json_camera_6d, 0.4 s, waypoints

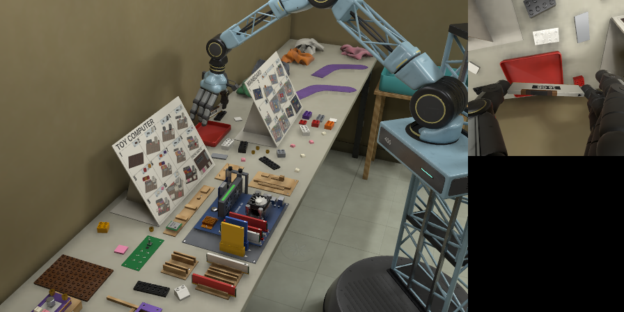R -86 -184 2076, -12 82 56, -56 41 -72, 128, tips 0 -77 176, 30 94 176, 0 75 178, -30 94 177. Camera 1015, 1 -87 -50
{"arm": {"position": [-0.086, -0.184, 2.076], "rotation": [0.817, 0.399, -0.416, -0.564, 0.405, -0.719], "gripper": 0.128, "thumb": [0.000, -0.077, 0.176], "index": [0.030, 0.094, 0.176], "middle": [0.000, 0.075, 0.178], "ring": [-0.030, 0.094, 0.177]}}

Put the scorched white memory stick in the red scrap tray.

{"arm": {"position": [-0.104, -0.155, 2.150], "rotation": [0.798, 0.440, -0.412, -0.585, 0.396, -0.708], "gripper": 0.112, "thumb": [0.000, -0.069, 0.178], "index": [0.030, 0.093, 0.177], "middle": [0.000, 0.063, 0.180], "ring": [-0.030, 0.094, 0.177]}}
